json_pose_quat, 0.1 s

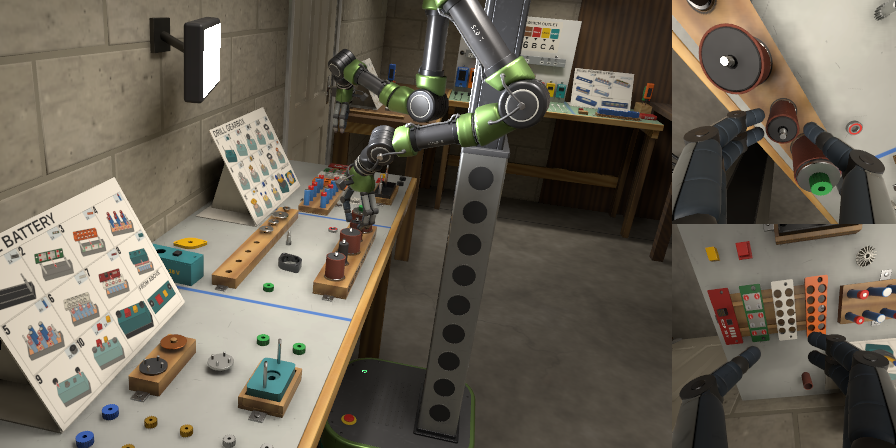R 367 -419 208, 0 0 -100, 2 100 0, 52, tips 0 -35 145, 12 34 147, -12 34 147. L 184 169 86, 0 0 -100, 78 -62 0, 42, tips 0 30 145, 12 -29 146, -12 -29 147. Base. Camera -56 1636 648, 18 -91 -36, -97 -23 8
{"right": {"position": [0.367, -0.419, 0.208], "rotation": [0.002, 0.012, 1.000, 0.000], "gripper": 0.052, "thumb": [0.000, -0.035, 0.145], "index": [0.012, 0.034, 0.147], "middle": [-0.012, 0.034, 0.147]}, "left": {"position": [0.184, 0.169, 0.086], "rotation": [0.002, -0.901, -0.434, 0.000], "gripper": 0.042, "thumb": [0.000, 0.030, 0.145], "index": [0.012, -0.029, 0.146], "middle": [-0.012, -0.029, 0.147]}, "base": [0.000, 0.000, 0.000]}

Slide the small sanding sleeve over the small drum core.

{"right": {"position": [0.390, -0.414, 0.201], "rotation": [0.002, -0.049, 0.999, 0.000], "gripper": 0.047, "thumb": [0.000, -0.032, 0.145], "index": [0.012, 0.030, 0.147], "middle": [-0.012, 0.030, 0.147]}, "left": {"position": [0.196, 0.171, 0.130], "rotation": [0.002, -0.895, -0.446, 0.000], "gripper": 0.043}}
